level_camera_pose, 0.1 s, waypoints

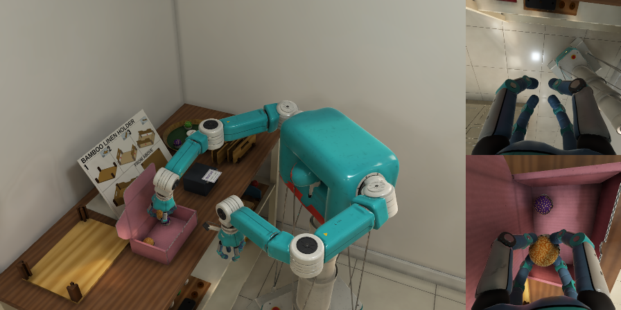R -287 1145 1165, -22 95 21, 30 27 -92, 30, tips 0 -21 122, 21 0 122, 0 22 122, -22 0 122. L -24 1162 985, 0 100 0, -43 0 90, 26, tips 0 20 123, 19 0 123, 0 -19 123, -19 0 123. Base. Camera 1261, -1 60 80, 100 2 0
R428786541478595521530527408030t500500500i500500500m500500500r500500500 L494791496500600500457500590026t500500500i500500500m500500500r500500500 B500500500

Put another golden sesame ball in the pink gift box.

R426794541478595521529527408016t500501499i497500499m500496499r504500498 Lt500500501i501500500m500499500r499500500 B501500501
